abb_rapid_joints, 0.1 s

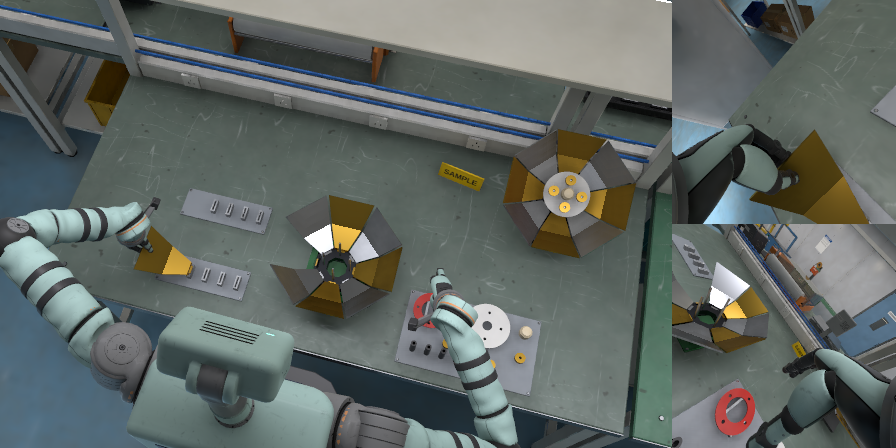R joints 7 54 -4 130 75 -95 52, 393 -294 202, 0 0 -100, 97 25 0, 81, tips 13 -10 103, 17 85 106, 3 88 105. L joints 84 84 -120 110 -122 62 -58, 367 412 106, 0 -40 -91, 0 -91 40, 0, tips 12 -32 104, 20 -44 105, 6 -45 105. Torso joints 335. Base. Camera -142 -235 1718, 39 12 -91, 27 -96 -1
T_ROB_R: MoveAbsJ [7.3,54.2,-4.2,130.4,75.4,-94.5,51.7], vmax, fine, tool0;
T_ROB_R: g_MoveTo 80.6;
T_ROB_R: Set_thumb [12.6,-9.7,103.4];
T_ROB_R: Set_index [17.4,84.6,105.6];
T_ROB_R: Set_middle [3.3,88.4,105.0];
T_ROB_L: MoveAbsJ [83.5,84.4,-119.9,110.2,-122.4,62.1,-57.9], vmax, fine, tool0;
T_ROB_L: g_MoveTo 0.0;
T_ROB_L: Set_thumb [12.5,-32.4,104.4];
T_ROB_L: Set_index [20.1,-43.8,105.4];
T_ROB_L: Set_middle [5.6,-44.5,105.0];
Set_torso [335.2];
Set_base [0.0,0.0,0.0];

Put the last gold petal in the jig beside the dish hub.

T_ROB_R: Set_thumb [12.4,-9.5,103.1];
T_ROB_R: Set_index [17.5,87.7,104.5];
T_ROB_L: MoveAbsJ [81.6,87.7,-117.5,107.5,-110.5,56.1,-67.9], vmax, fine, tool0;
T_ROB_L: Set_thumb [13.5,-42.8,100.8];
T_ROB_L: Set_index [19.1,-38.3,102.9];
T_ROB_L: Set_middle [5.2,-40.3,103.3];
